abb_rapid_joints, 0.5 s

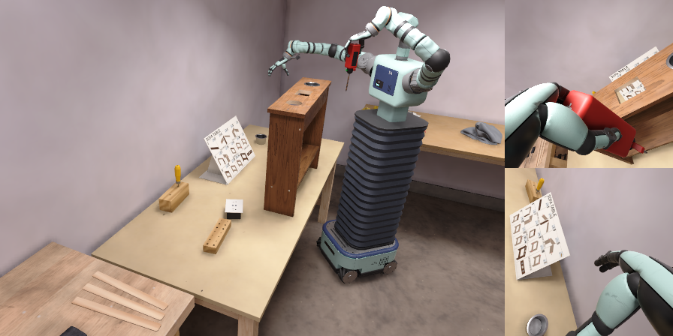R joints 36 91 -29 87 107 -69 30, 484 -519 1236, 0 2 -100, 100 -6 0, 81, tips 13 -22 97, 17 101 97, 3 102 98. L joints 109 77 -58 106 133 -99 70, 410 167 1494, 4 -8 -100, -92 38 -7, 32, tips 30 -16 104, 15 -63 105, 3 -58 104. Torso joints 435. Base. Camera 1364 1618 1787, -28 -83 -47, -95 30 4
T_ROB_R: MoveAbsJ [35.5,91.4,-28.5,86.7,107.2,-69.1,30.1], vmax, fine, tool0;
T_ROB_R: g_MoveTo 80.6;
T_ROB_R: Set_thumb [13.1,-22.4,96.7];
T_ROB_R: Set_index [17.4,101.1,96.6];
T_ROB_R: Set_middle [3.0,101.7,98.1];
T_ROB_L: MoveAbsJ [108.8,76.5,-58.3,105.7,133.3,-99.5,70.4], vmax, fine, tool0;
T_ROB_L: g_MoveTo 31.5;
T_ROB_L: Set_thumb [30.2,-16.4,103.6];
T_ROB_L: Set_index [14.7,-63.3,104.7];
T_ROB_L: Set_middle [2.7,-57.8,104.1];
Set_torso [434.9];
Set_base [0.0,0.0,0.0];

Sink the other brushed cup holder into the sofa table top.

T_ROB_R: MoveAbsJ [33.9,78.1,-30.9,68.3,98.2,-60.4,17.4], vmax, fine, tool0;
T_ROB_R: Set_thumb [13.1,-22.6,96.6];
T_ROB_R: Set_middle [3.0,101.9,98.1];
T_ROB_L: MoveAbsJ [108.9,76.5,-58.3,105.6,133.5,-99.6,70.5], vmax, fine, tool0;
T_ROB_L: g_MoveTo 17.1;
T_ROB_L: Set_thumb [26.3,-41.5,96.6];
T_ROB_L: Set_index [15.9,-48.8,101.9];
T_ROB_L: Set_middle [3.4,-50.9,101.3];
